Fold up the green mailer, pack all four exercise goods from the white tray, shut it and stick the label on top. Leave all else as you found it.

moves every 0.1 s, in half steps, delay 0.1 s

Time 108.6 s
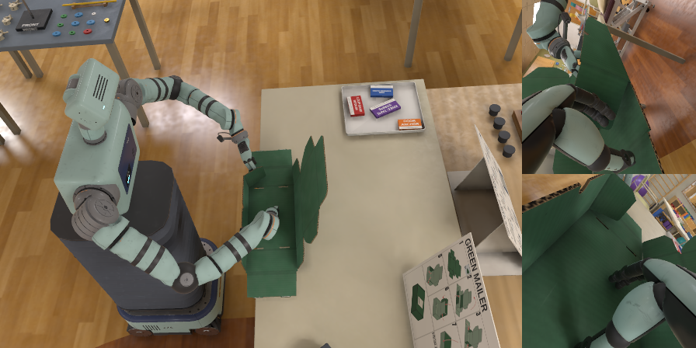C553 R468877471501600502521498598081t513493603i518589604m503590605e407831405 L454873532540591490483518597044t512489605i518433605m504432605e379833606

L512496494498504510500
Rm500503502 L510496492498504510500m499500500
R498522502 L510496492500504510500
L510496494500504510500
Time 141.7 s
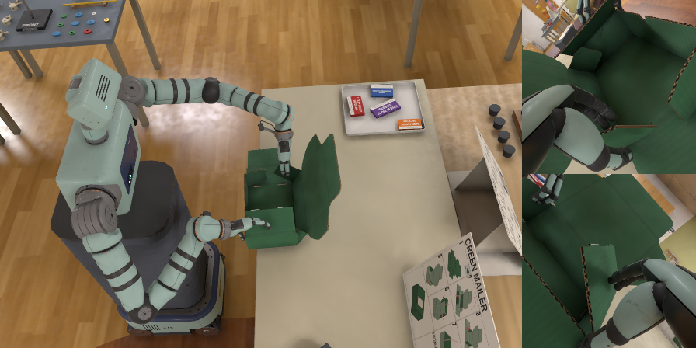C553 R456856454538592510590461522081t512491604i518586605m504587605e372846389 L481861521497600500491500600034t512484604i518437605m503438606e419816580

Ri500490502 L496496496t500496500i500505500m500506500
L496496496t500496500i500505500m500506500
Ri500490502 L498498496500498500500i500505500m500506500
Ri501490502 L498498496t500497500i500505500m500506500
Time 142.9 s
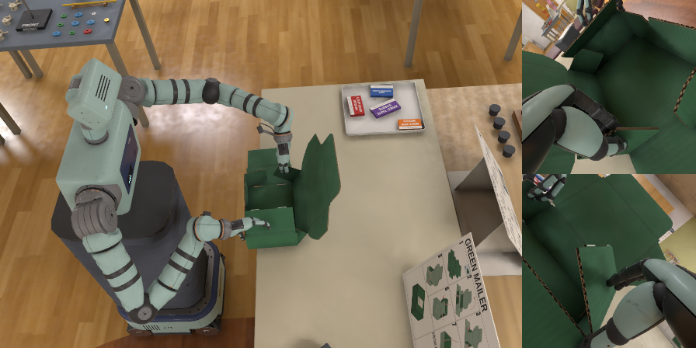C553 R456856454538592510589461522080t512491604i518581606m504587605e372846389 L480861518499600500490499600003t512472605i518456606m503456606e419816579

Ri500493501 L472512493503500472500t504471485i499516490m501511493
Ri500494501 L472512495503500470500t504469483i499517489m501513492
L474514497503498470500i499518489
Ri500496500 L476516497501496474500m500513493
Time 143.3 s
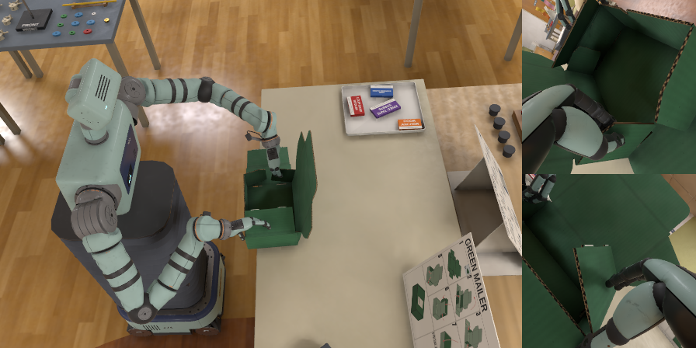C553 R456856454538592510589461522080t512491604i518579607m504587605e372846389 L475864516521598503490499599000t513468603i517459604m504457605e413821586

L484514490502484484500
L492512484500468496500
Ri501497501 L500512480498464506500
L504510482498466508500
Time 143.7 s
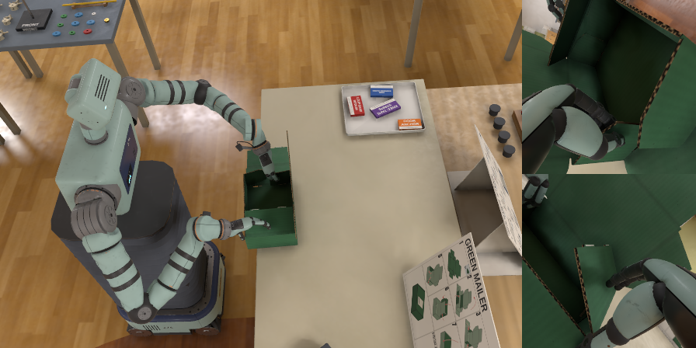C553 R455856454537592510590461522080t512491604i517580606m504587605e373845389 L472867514529595508474500597000t513468603i517459603m504457604e408826589

Ri501496501 L504508490500478506500
hold
L500508504500498502500
Ri501497500
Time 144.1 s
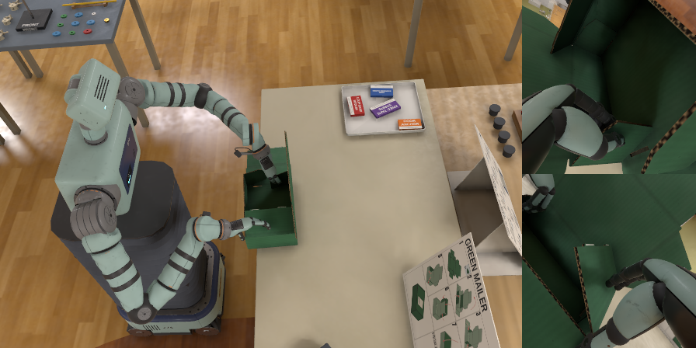C553 R455856454538592510589461522080t512491604i518580607m504587605e373845389 L473867512526596511462500592000t513468603i517459603m504458604e409827585

hold
hold
Ri500497501 L500512502
L500514502
L498516504
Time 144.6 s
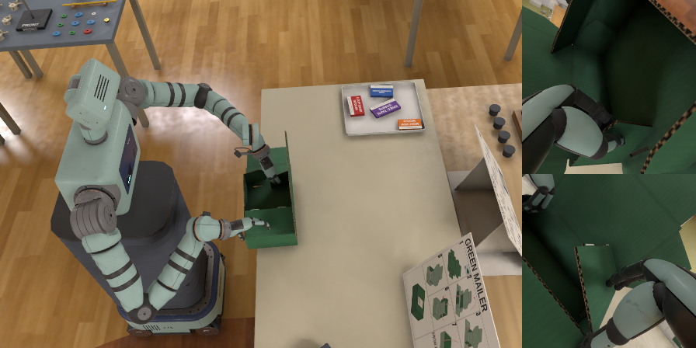C553 R455856454537592510590461522080t512491604i518580606m504587605e373845389 L473867512526596511462500592000t513468603i517459603m504458604e409827585

hold
L500518504t505470483i499517490m500510495
Ri501498500
hold
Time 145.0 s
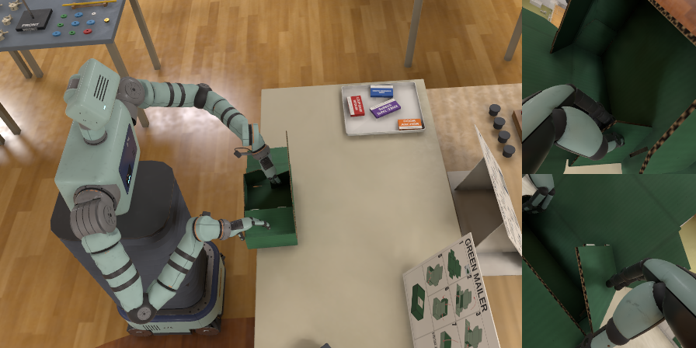C553 R455856454538592510589461522080t512491604i517580607m504587605e373845390 L473867511526596511462500592000t512468603i517459603m503458604e409827585

Ri501498500
Ri501498500
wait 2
R502502508498494504500
R504502512498490506500i500497501
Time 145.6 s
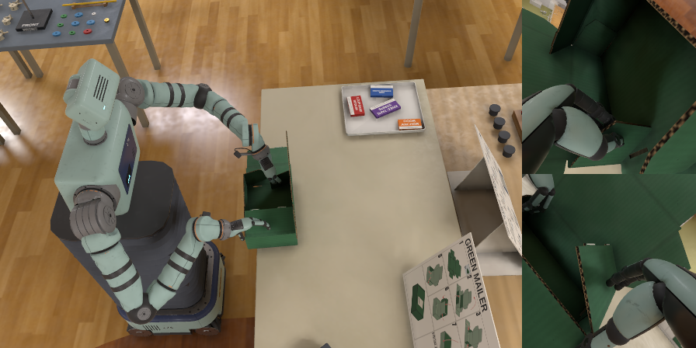C553 R455857454537592510590462523080t512491604i517581606m504587605e373845390 L473867511526596510462500592000t512468603i517459603m501458604e409828585

R506502514498488508500i501496501
R506502514496488508500 L500518506
R504504516496488508500i503497501
R504506516496488508500t501502501
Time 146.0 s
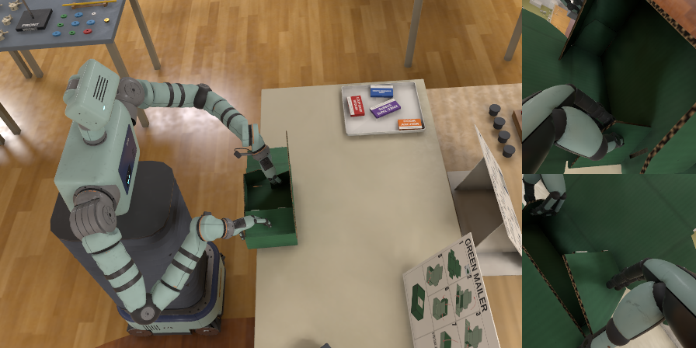C553 R456857456532594511589466531081t512490603i516579606m504587605e377843388 L473867511526596511462500592000t512468603i517459603m501458604e409828585

R504506514496488510500t501503501
R502508512496488510500t501504501
R502510512496488510500t501504501i503498500
R502510512496488510500
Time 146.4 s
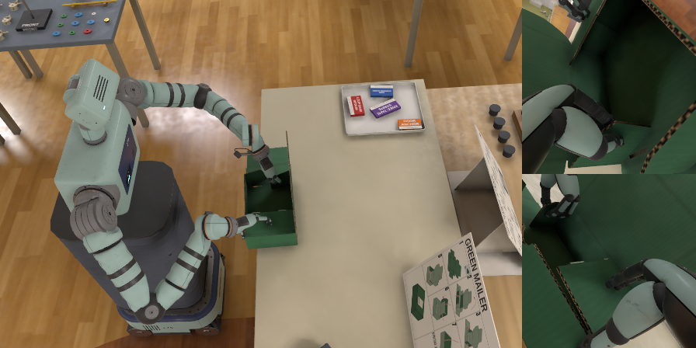C553 R456859458525596511588473539080t512490603i517579607m504587605e381840387 L473867511526596511462500592000t512468603i517459603m501458604e409828585

R502510510494492512500t501504501i503499500
R502512506494496514500
R504512504494496514500t501504501i501499500
R504512504494496512500t501504501
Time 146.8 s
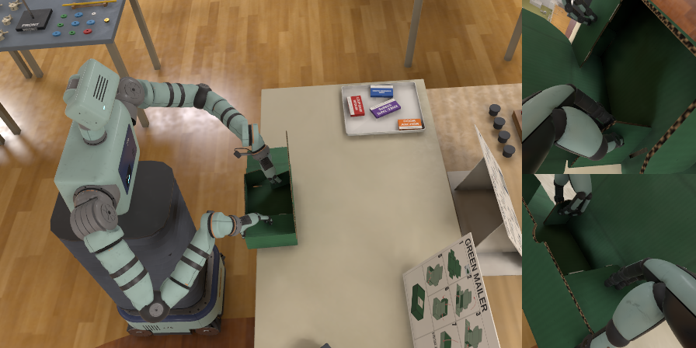C553 R456861459517598508588481544080t513491604i520579607m503589605e385838387 L473867511526596511462500592000t511468603i517459603m501457604e409828585

R504514502492496512500i499505500m500498501
R504516500494498512500t500505501i498508499m500497501
R506514498494500512500i498508499m500496501
R506514498494500510500t498505501m500495501
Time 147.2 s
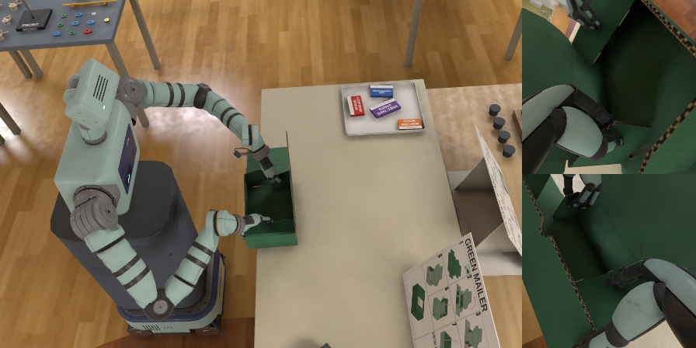C553 R456863459509600504588490546081t515491604i519584606m504590605e388836388 L473867511526596510462500592000t511468603i517459603m501457604e409828585

R504516498496500510500
R504516498496500510500t497506501m500495501
R506514496496500508500m499494501 L502520504
Rt498504500
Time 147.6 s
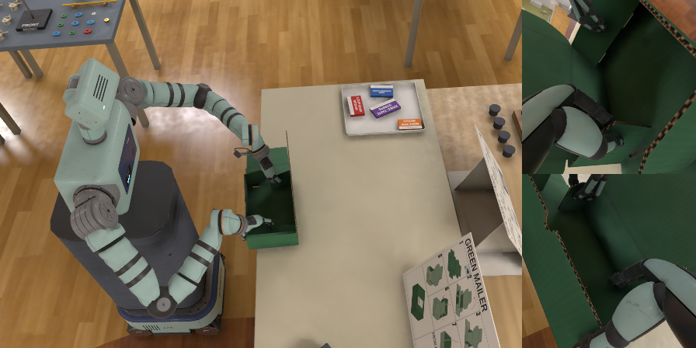C553 R456865459502600501589497546081t514493604i518585606m504588605e391835389 L473867511526596510462500592000t511468603i517459603m501457604e409828585

R504504500498500502500
Rt497503500m499495501
Rm499495501
R504502498
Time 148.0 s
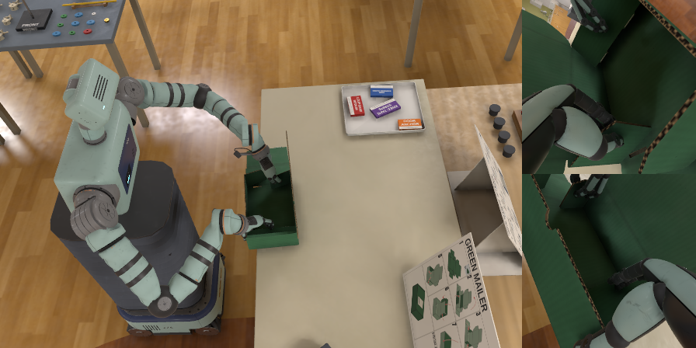C553 R456866459501600500589499546078t513495604i518585606m504587605e392835389 L473867511526596510462500592000t511468603i517459603m501457604e409828585

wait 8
Rm499495500
hold
hold
hold
hold
hold
hold
hold
Rm498497500
hold
Rm498497501
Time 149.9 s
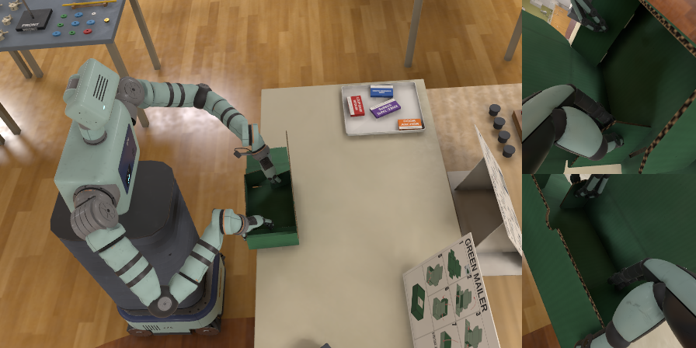C553 R456866459501600500589499547078t513496604i518585606m503586605e392835389 L473867511526596510462500592000t511468603i517459603m501457604e409828585

Rt499501500m499497501
hold
L502518506
Rm499498500
hold
Rm500498500
hold
Rm500499501
hold
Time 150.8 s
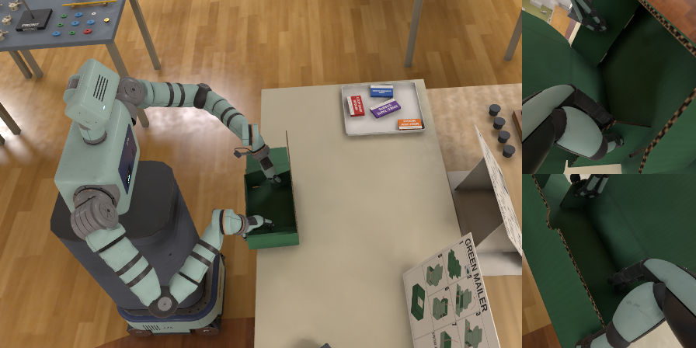C553 R456866459501600500589499546077t513496604i518585606m503586605e392835389 L473867511526596510462500592000t511468603i517459603m501457604e409828585

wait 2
R480500490494488510500t499500500
R460500483490476516500m499499500
R472498485492470514500t500497501
R490496488494466508500t501496501m499497500 L500518506
